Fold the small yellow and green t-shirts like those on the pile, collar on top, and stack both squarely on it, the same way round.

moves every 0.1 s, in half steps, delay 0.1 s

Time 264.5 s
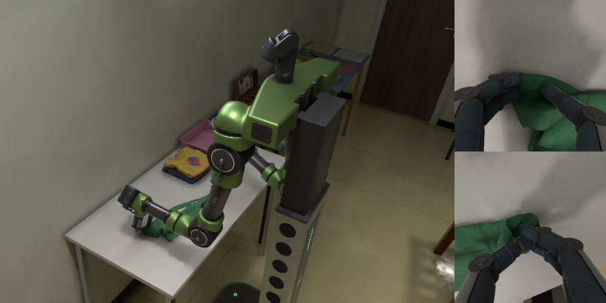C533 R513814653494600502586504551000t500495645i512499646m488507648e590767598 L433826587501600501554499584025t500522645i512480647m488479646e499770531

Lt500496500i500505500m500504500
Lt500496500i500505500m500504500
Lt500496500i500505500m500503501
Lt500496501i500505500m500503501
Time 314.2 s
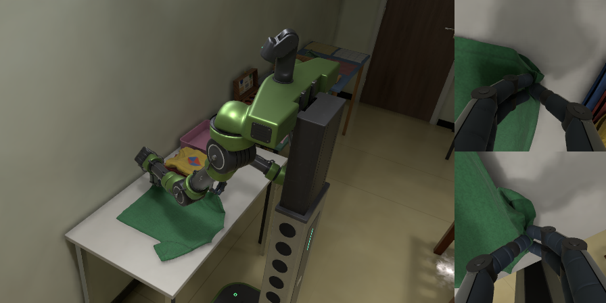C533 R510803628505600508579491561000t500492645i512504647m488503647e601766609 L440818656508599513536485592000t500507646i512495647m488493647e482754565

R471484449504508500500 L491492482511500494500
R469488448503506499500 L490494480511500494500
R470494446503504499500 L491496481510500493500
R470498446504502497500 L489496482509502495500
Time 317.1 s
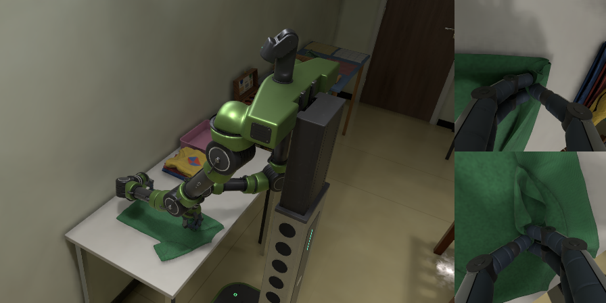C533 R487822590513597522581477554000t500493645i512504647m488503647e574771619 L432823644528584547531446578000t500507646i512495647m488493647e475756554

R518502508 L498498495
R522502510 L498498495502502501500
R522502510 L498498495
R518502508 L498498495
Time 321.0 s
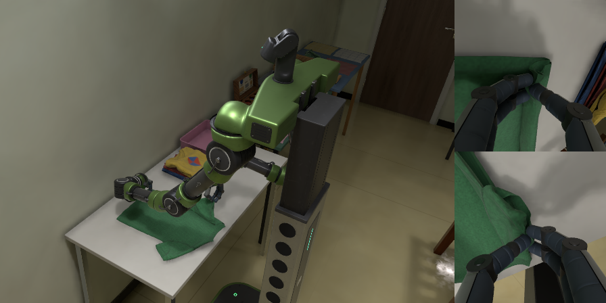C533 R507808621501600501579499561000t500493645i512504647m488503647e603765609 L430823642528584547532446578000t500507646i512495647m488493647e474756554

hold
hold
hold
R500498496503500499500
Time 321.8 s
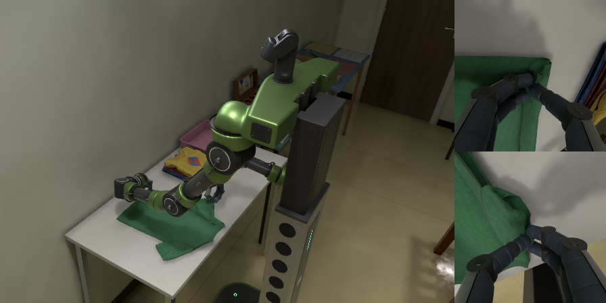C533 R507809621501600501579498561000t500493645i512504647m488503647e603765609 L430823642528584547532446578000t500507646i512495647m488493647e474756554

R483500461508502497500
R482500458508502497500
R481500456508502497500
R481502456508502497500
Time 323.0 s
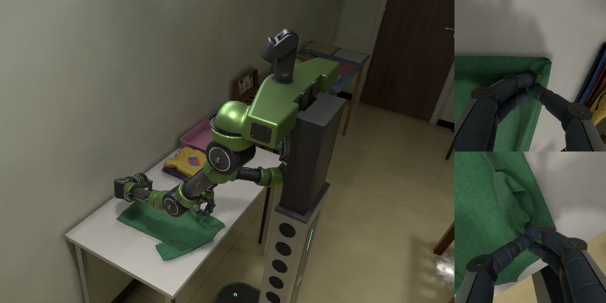C533 R498813601509598516581483556000t500493645i512504647m488503647e591769622 L430823642528584547532446578000t500507646i512495647m488493647e474756554

R487528467509500495500
R489530473508500497500
R490528478506500496500
R494524484505500498500
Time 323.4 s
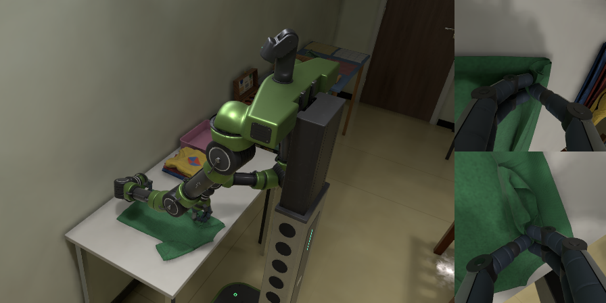C533 R495818596512597521581478555000t500493645i512504647m488503647e585770623 L430823642528584547532446578000t500507646i512495647m488493647e474756554

R497518488
hold
hold
hold
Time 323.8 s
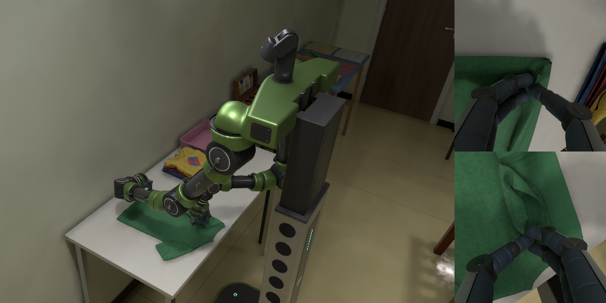C533 R495821595513597522581477554000t500493645i512504647m488503647e582771622 L430823642528584547532446578000t500507646i512495647m488493647e474756554

hold
R500500500 L501496498496498503500
R498500499497500501500t500519490i500485492m500486492 L499492497494498504500t500481489i500514493m500515493
R498500499495500502500t500505496i500499497m500500497 L499490497490498507500t500494495i500502497m500504497
R499500497492500503500t500491500i500512499m500511499 L498490499488500507500t500508499i500491499m500492499
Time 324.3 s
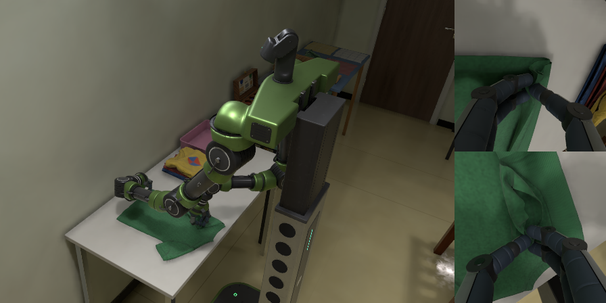C533 R494821595512597522581477555000t500493645i512504647m488503647e582771622 L430822642527585545532448579000t500507646i512495647m488493647e475756553

R501500498491500505500t500487501i500515500m500515500 L498492499484500510500t500511500i500488500m500490500
R500498500490500507500t500485502i500515501m500516501 L499492502482500511500t500512501i500488501m500489500
R501498503490500507500t500493501i500507501m500508501 L499494502481500513500t500506501i500494501m500494501
R501498503489500506500t500498500i500502500 L501494503481500513500m500498500
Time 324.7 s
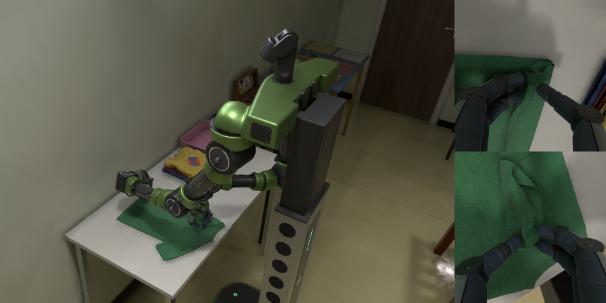C533 R494821594510598517581482556021t500480645i512519647m488519646e584770622 L430821642522590537535457583017t500518645i512483646m488484646e476757554

R502500501489498506500 L501494503479500512500
R500498500490496507500 L503496504479500512500i500501500
R500498500490496507500 L502496505478502514500
R502498501491496505500 L504496506480502515500
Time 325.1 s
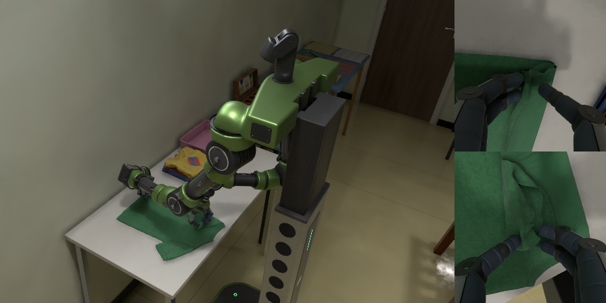C533 R494821595506599511581489558023t500479645i512519647m488520647e587770623 L429821643515595526538470588019t500519645i512483646m488483646e478757556

R502500501492496503500 L504496506481504513500
R502498501494496504500 L505496504484504510500
R501498498494496504500 L503498504488502507500
L504498502490502507500
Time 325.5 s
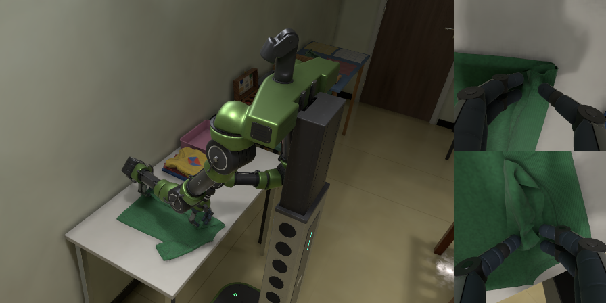C533 R494821595504600506580493560023t500479645i512519646m488520647e589770622 L430821643509598515541483590018t500519645i512483646m488483646e478756559

hold
hold
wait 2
R499500497499498502500 L499500497497500501500
R498500495 L498502495495500502500
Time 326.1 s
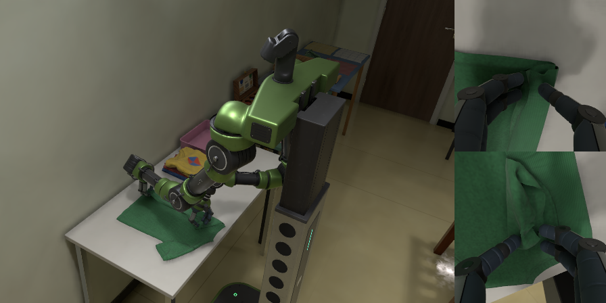C533 R494821595503600505579495561023t500479645i512519646m488520647e590769622 L430821644507599512542486590018t500519645i512483646m488483646e479755560

R493502490496496503500 L496502489491500505500
R491502487495496502500 L493502486488502507500
R486502482494496504500 L489502482487502509500
R485502480494496504500 L488504479485502508500
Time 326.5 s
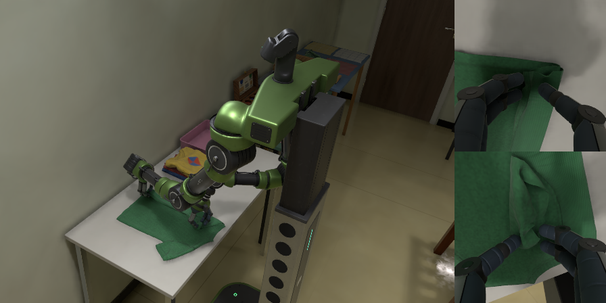C533 R493821593502600503578496562023t500479645i512519646m488520647e589769622 L429821642504600508542491590018t500519645i512483646m488483646e479755561

R484502477 L487504476489500506500
R485502475 L488502474
R484502473499498502500 L488502474496500503500
R484502473 L488502474
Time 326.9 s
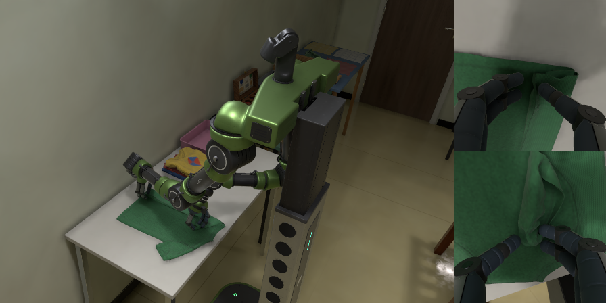C533 R490822590501600501577499564023t500479645i512519646m488520647e587770622 L426822639501600501543499590018t500519645i512483646m488483646e478755561

R483500475 L488500474
R485500475 L488500474
R486500474 L487500476
R486500474 L489500477
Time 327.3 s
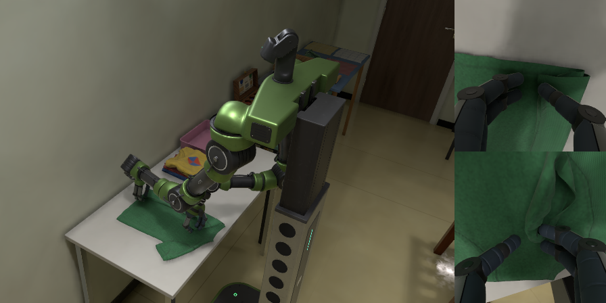C533 R487822586500600501577500564023t500479645i512519646m488520647e583771622 L424822634500600500543500590018t500519645i512483646m488483646e478756559

R487500476 L490500480
R490500480 L491498481
R492500483 L494498484
R495500487 L496498489
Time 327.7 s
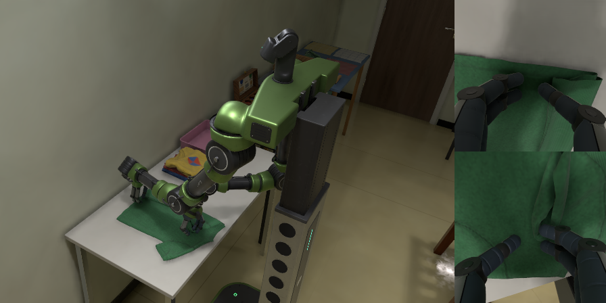C533 R485822582500600500577500564023t500479645i512519646m488520647e580771621 L422822631500600500543500590018t500519645i512483646m488483646e478756557

R497500492
L499498497
hold
hold
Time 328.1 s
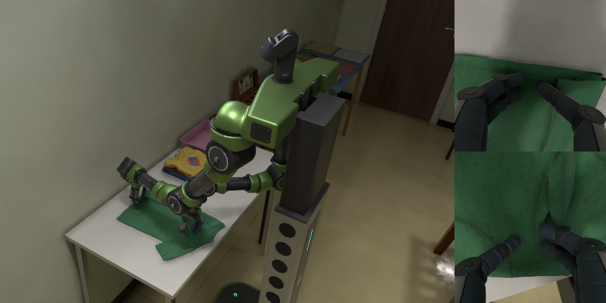C533 R484823580500600500577500564023t500479645i512519646m488520647e578771621 L421822630500600500543500590018t500519645i512483646m488483646e478757556

hold
R503492499t500501500m500499500 L501490494500498500500t500504500i500495500m500495500
R502484501500502500500t500504499i500497499m500497499 L501480487
R504472502t500499500i500500501m500499500 L502466477500496500500
R505466504t500503499i500498499m500497499 L504456467500494500500t500502500
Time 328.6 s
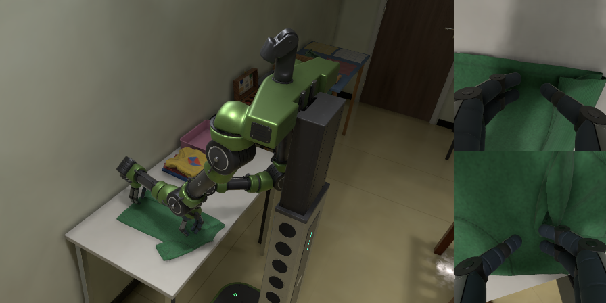C533 R484821580500600500577500564019t500481645i512518646m488518646e578771621 L421821629500600500542500591025t500522645i512480646m488479646e478757556

R507468508t500500501i500500501m500500501 L508454449500492500500i500499500
R510474511 L516462432500492500500
R516484514m500501500 L523470422500492500500
R519488516 L531478420500492500500
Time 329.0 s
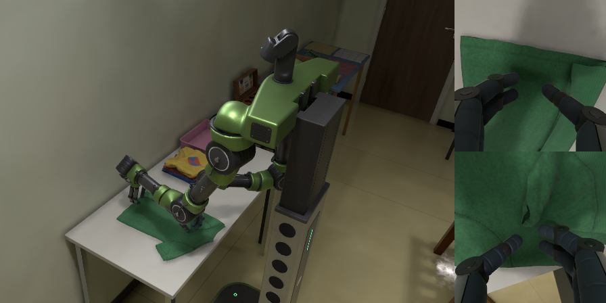C533 R485816582500600500577500564019t500481646i512518647m488518647e579771621 L423814620500600500538500592028t500523645i512478646m488478646e482761550

R523492517 L535484419
R523494517498498499500i500500499 L540488419498494499500
R525496518 L542490420
R525496518 L543490421498496499500
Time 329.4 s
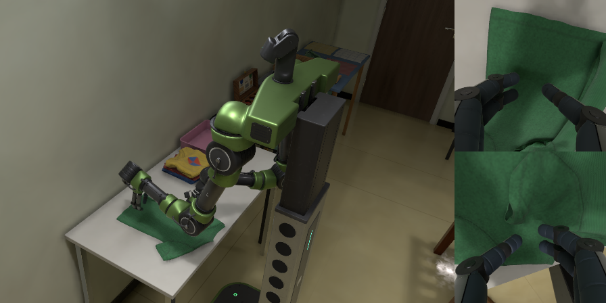C533 R488815585500600500577500564019t500481646i512518647m488518646e583771622 L428811606500600500535500594028t500523645i512478647m488478646e491766541

R525496518500498500500 L545492422500496500500
R527498517 L545492422500496500500
R526498516 L547494423
R526498516502498501500 L547496423498498499500
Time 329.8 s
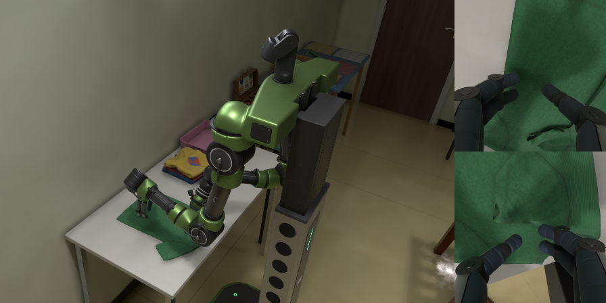C533 R492814588500600499576500565020t500481646i512518646m488518646e587770623 L436810593500600501533500594028t500523645i512478647m488478646e501770532

R526498516 L547498423498498499500
R524498515500496500500 L547498423
R524500515 L547498423500498500500
R523500513500496500500 L547500423500498500500
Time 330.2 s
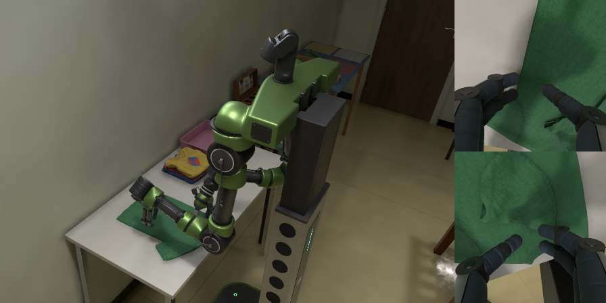C533 R496814591500600500575500566020t500481646i512518646m488518646e592769623 L443809580500600500532500595028t500523645i512478647m488478646e511771525

R523502513 L547504423
R523502513500496500500 L549508423498498499500
R521504512500496500500 L549510423498498499500
R522504510500494500500 L548514425
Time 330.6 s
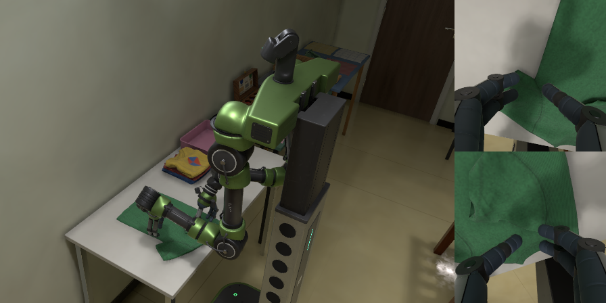C533 R500815593500600500574500567020t500481646i512518646m488518646e596768624 L451810567500600500531500595028t500523645i512478647m488478646e523771520

R521506512500494500500 L548518425500498500500
R521510512500494500500 L548524430
R521516512500494500500 L542530438
R519522511500494500500 L534536452
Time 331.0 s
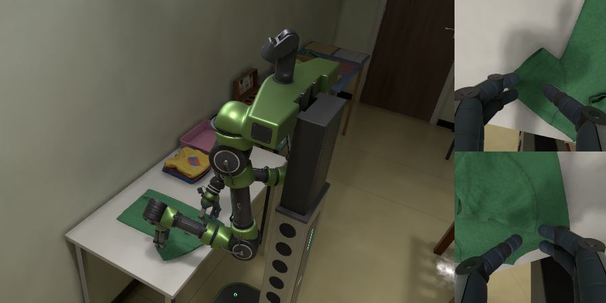C533 R503816595500600500572500570020t500481646i512518646m488518646e600767623 L459814555500600501530499595028t500523645i512478647m488478646e535769517

R513524510500494500500 L522536466498502499500
R507524508 L514532480
L507522490
R502508501500498500500 L503510495499502502500
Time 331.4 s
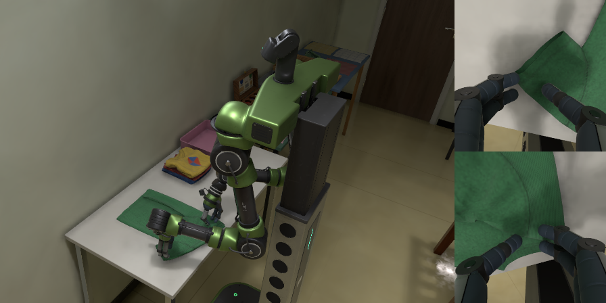C533 R505820597500600500569500572020t500481646i512518646m488518646e602766623 L463819549500600500531500595028t500523645i512478647m488478646e542768518

hold
hold
L502500501500500500500
hold
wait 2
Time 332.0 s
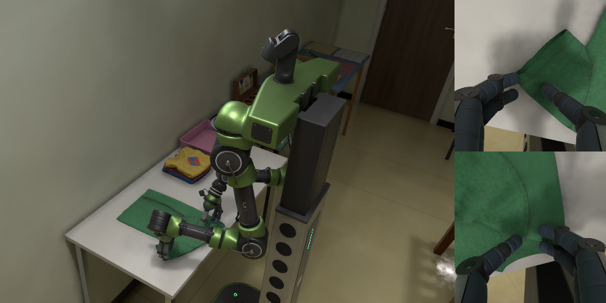C533 R505821597500600500569500573020t500481646i512518646m488518646e602766623 L463820549500600500531500595028t500523645i512478647m488478646e542767518

L500500500
R498500499
hold
L500500500
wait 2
R500500500 L500504500
R498504499 L500510500
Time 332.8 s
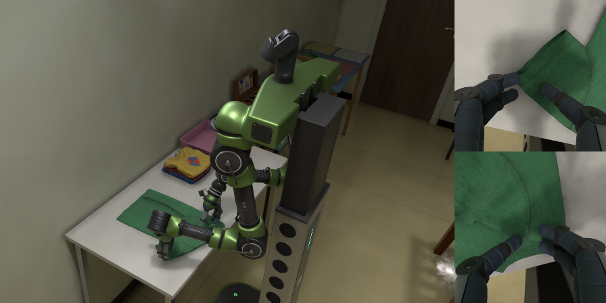C533 R505821597500600500569500573020t500481646i512518646m488518646e602766623 L463821549500600500531500595028t500523645i512478647m488478646e542767518

R496506500 L498516499
R494510499 L497522496
R493508501 L497522496
R496508500 L497518496
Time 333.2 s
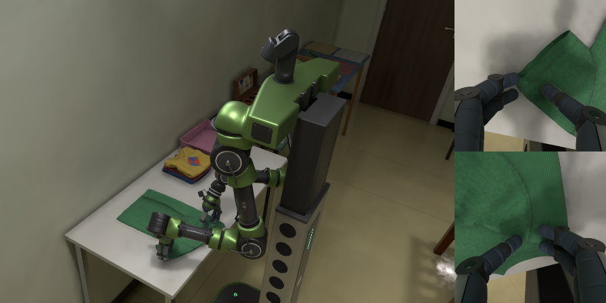C533 R504822597500600500569500573020t500481646i512518646m488518646e601766622 L462823549500600500531500595028t500523645i512478647m488478646e542768518

hold
L500504500
R500500500
hold
hold
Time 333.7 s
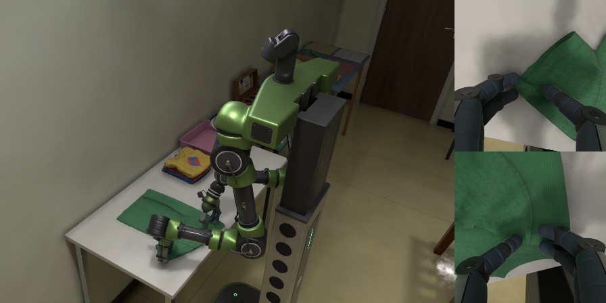C533 R503823597500600500569500573020t500481646i512518646m488518646e601767622 L462825549500600500531500595028t500523645i512478647m488478646e542768518

hold
L500502500
hold
L501504498
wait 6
R500500500
hold
R500502500 Lt500500501
hold
hold
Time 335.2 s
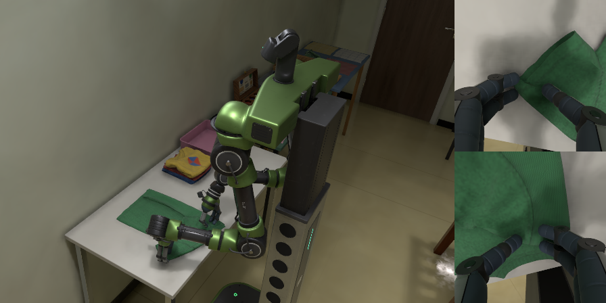C533 R503823597500600500569500573020t500481646i512518646m488518646e601767622 L462826549500600500531500595028t500523645i512478647m488478646e542768519

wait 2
R502500501
R503502504502500501500
R506502507
R507502510
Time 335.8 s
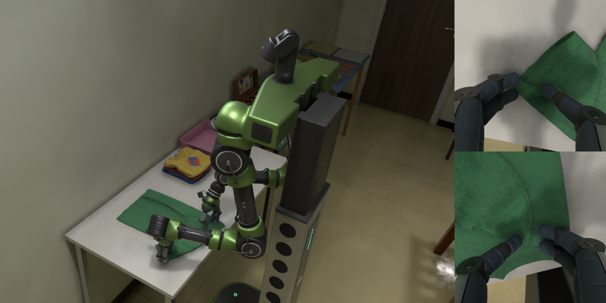C533 R504823597500600500569500573020t500481646i512518646m488518646e601766622 L462825549500600501531499595028t500523646i512478647m488478646e542768519

R508502515
R510502516 Lt500500499
R512502517
R512502517
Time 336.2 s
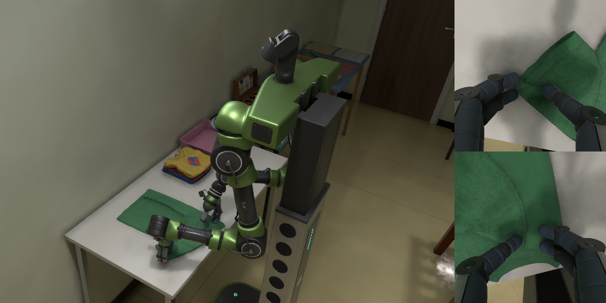C533 R505824600500600500569500573020t500481646i512518646m488518646e603766622 L462826549500600501531500595028t500523645i512478647m488478646e542768519

R510500516
R508500515 Lt500500501
R507502512 Lt500499500i500502500m500501500
R505502509 Lt500495499i500504499m500504499
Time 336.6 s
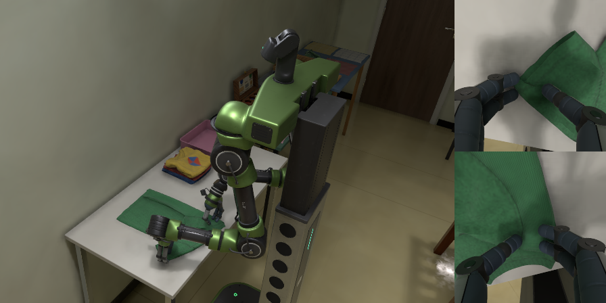C533 R507824602500600500569500572019t500481646i512518646m488518646e605765620 L462826549500600500531500595028t500523645i512478647m488478646e542768519

Li500504499
Lt500497499
R502500501 Li500501500m500501500
Lt500501501
Lt500502501i500499501m500499501
hold
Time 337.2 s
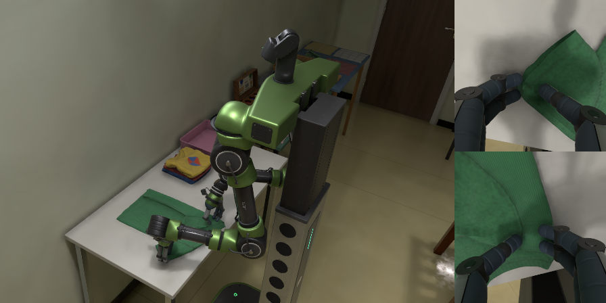C533 R507824603500600500569500573019t500481646i512518646m488518646e605765619 L462826549500600500531500595021t500519644i512482646m488481646e542768518

Rt500497499i500502500m500502500
R501492498t500495499i500505500m500505500
R500480500t500495500 Lt500502501
R497464501500498500500
R492450503
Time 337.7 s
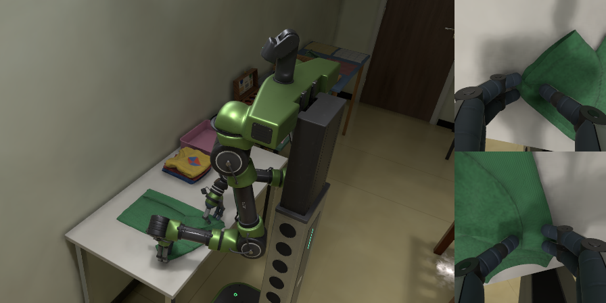C533 R507822603500600500569500573028t500477645i512522646m488522646e605765619 L462826549500600500531500595022t500520644i512481647m488480646e542768518

R471446506
R447452510
R426464512
R417474512
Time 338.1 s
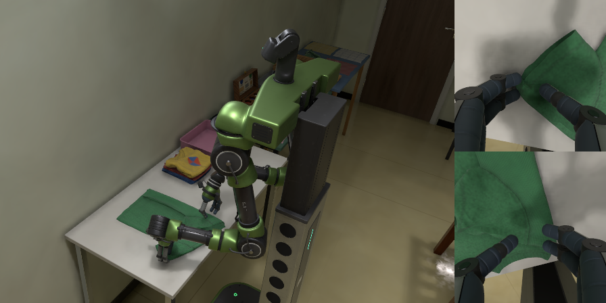C533 R501814604500600500568500573030t500476646i512523646m488523646e601767619 L462826549500600500531500595022t500520645i512481647m488480646e542768518

R411480511
R409484511
R409486511
R409490511
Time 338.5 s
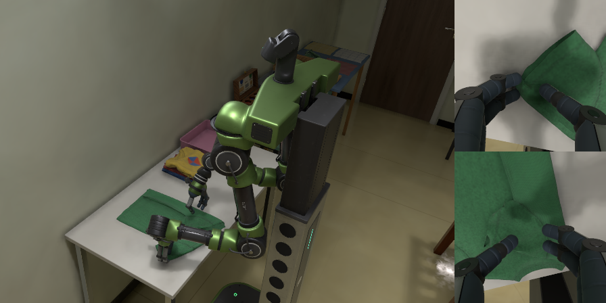C533 R487811606500600500568500573030t500476646i512523646m488523646e585770618 L462826549500600500531500595022t500520645i512481647m488480646e542768518

R410492509
R410494509
R409496506
R410496504
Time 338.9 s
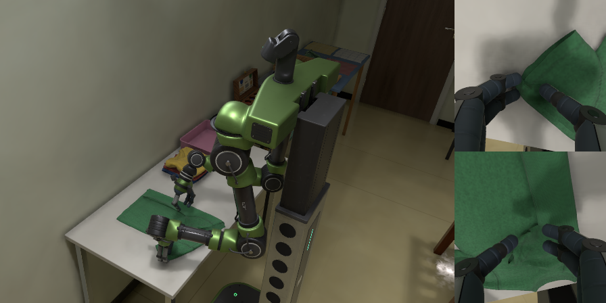C533 R471810608500600500568500573030t500476646i512523646m488523646e569771618 L462826549500600500531500595022t500520645i512481647m488480646e542768519

R409498502
R410500500500498500500
R410500498 L502502501
R410500498502498501500
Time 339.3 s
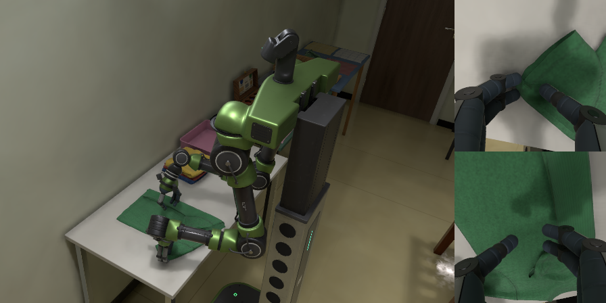C533 R455810608501600500568499573030t500476646i512523646m488523646e554770618 L462826549500600500531500595022t500520645i512481647m488480646e542768519

R409502495502498501500
R410502494503496499500
R411504492
R411504492503496499500
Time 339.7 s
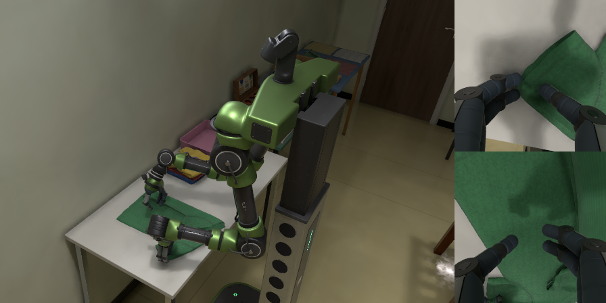C533 R440810607502600501566498575030t500476646i512523646m488523646e539766618 L462826549500600500531500595022t500520645i512481647m488480646e542768518

R412506490503496499500
R410506489503494499500
R412510485503494499500
R414512482503494499500
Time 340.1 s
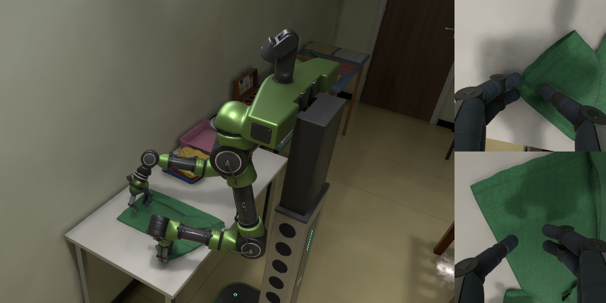C533 R425812606503600503564496576030t500476646i512523646m488523646e523758618 L462826549500600500531500595022t500520645i512481647m488480646e542768518

R425522481503496499500
R438530482503496499500
R456534486503498499500
R472530489503498499500
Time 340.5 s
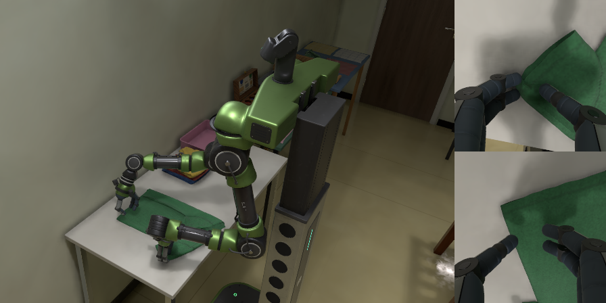C533 R412816603504600505562494578030t500476646i512523646m488523646e507746616 L462826549500600500531500595022t500520645i512481647m488480646e542768518

R485520493503498499500
hold
hold
hold
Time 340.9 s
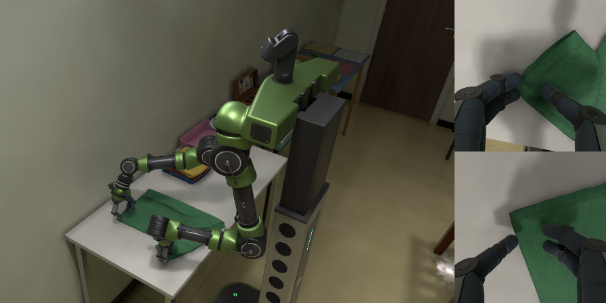C533 R409819601505600506561492579030t500476646i512523646m488523646e500739615 L462826549500600500531500595022t500520645i512481647m488480646e542768518

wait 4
R504498500
hold
hold
hold
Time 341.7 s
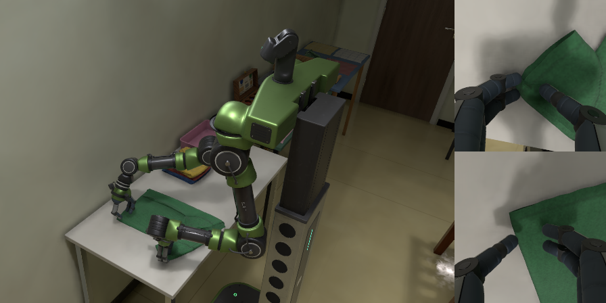C533 R409820601505600506561492579030t500476646i512523646m488523646e500739615 L462826549500600500531500595022t500520645i512481647m488480646e542768518

R502502501
R502508501
R501518503
R501524503
R501524503
